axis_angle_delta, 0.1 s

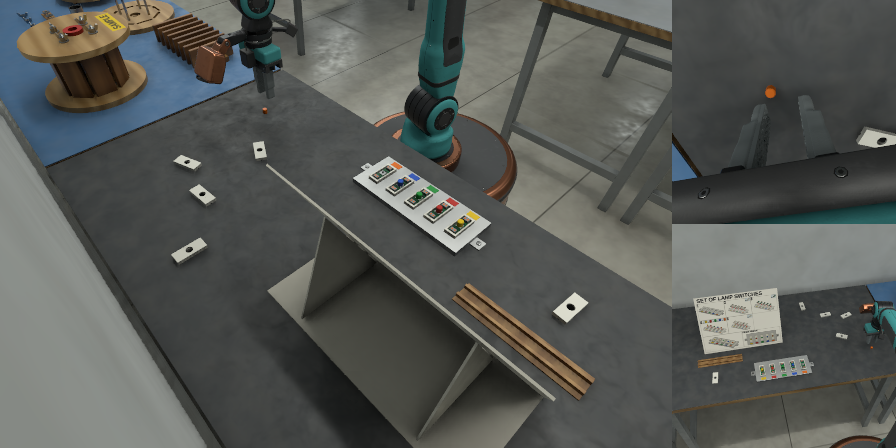R 618 -34 72, 0 1 -100, -15 99 1, 28. Base. Camera 987 882 636, -35 -57 -74, -84 54 -1

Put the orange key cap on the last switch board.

position: 0.4 -1.6 -2.0; rotation: -0.92 -0.35 0.17 0.5
base: 0.0 0.0 0.0
